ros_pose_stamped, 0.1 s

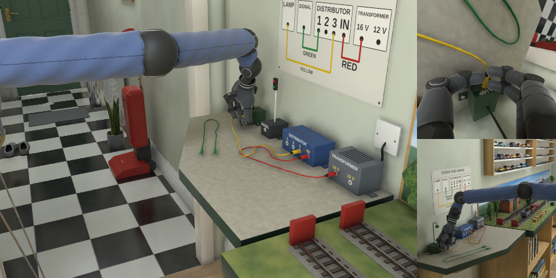R 973 262 27, -2 50 -87, -24 84 49, 2, tips 0 -14 159, 15 9 159, -15 12 160. Base. Camera 561 -1211 577, 18 91 -38, 98 -21 -2
pose: {position: {x: 0.9732, y: 0.2620, z: 0.0272}, orientation: {x: -0.120, y: 0.959, z: 0.257, w: 0.021}}
gripper: {position: 0.0020}
thumb: {thumb_x: 0.0000, thumb_y: -0.0142, thumb_z: 0.1587}
index: {index_x: 0.0152, index_y: 0.0090, index_z: 0.1595}
middle: {middle_x: -0.0152, middle_y: 0.0117, middle_z: 0.1604}
base: {forward: 0.0000, left: 0.0000, turn_left: 0.000}

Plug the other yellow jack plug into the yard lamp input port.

pose: {position: {x: 0.9735, y: 0.2625, z: 0.0271}, orientation: {x: -0.121, y: 0.959, z: 0.257, w: 0.020}}
gripper: {position: 0.0220}
thumb: {thumb_x: 0.0000, thumb_y: -0.0238, thumb_z: 0.1597}
index: {index_x: 0.0152, index_y: 0.0226, index_z: 0.1599}
middle: {middle_x: -0.0152, middle_y: 0.0222, middle_z: 0.1598}
base: {forward: 0.0003, left: 0.0001, turn_left: 0.000}
